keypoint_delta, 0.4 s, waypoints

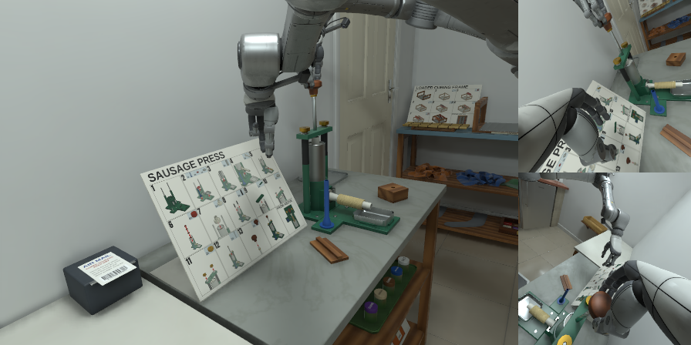R 159 49 1038, 3 100 -3, -56 -1 -83, 43, tips 13 19 134, 26 79 135, 7 79 135, -11 45 61. L 10 180 769, 1 100 -1, 8 -1 -100, 45, tips 14 -20 134, 26 -82 136, 6 -81 135, -10 -43 71. Base. Camera 1202, -2 30 96, 100 7 0

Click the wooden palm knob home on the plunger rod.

R504500489488498496504501521t502521496i499490498m500489497r500501499 L500500500t500500500i500500500m500500500r500500500 B500500500
